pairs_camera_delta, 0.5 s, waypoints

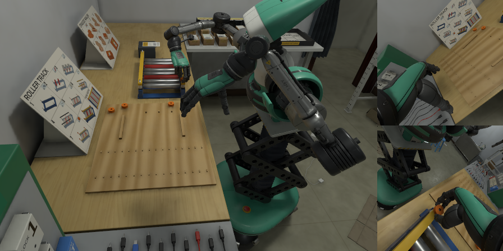R -28 -237 1280, -4 79 61, 47 55 -69, 18, tips 14 31 123, 25 65 125, 4 65 125, -10 43 56, -22 42 51. L 48 -44 718, -4 79 62, 100 6 -2, 96, tips 15 12 123, 21 -106 124, 4 -106 125, -13 -107 122, -28 -104 102. Base. Camera 710, 4 -78 -62

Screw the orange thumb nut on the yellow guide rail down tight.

R: position x=+0 y=-3 z=-2 rotation rx=+0.1 ry=+0.2 rz=+0.2 grip=+6 thumb thumb_x=+0 thumb_y=-4 thumb_z=+0 index index_x=+1 index_y=+3 index_z=+0 middle middle_x=+0 middle_y=+3 middle_z=+1 ring ring_x=+0 ring_y=+0 ring_z=+0 little little_x=+1 little_y=-1 little_z=+1 | L: position x=+0 y=+0 z=+0 | base forward=+0 left=+0 turn_left=+0.0
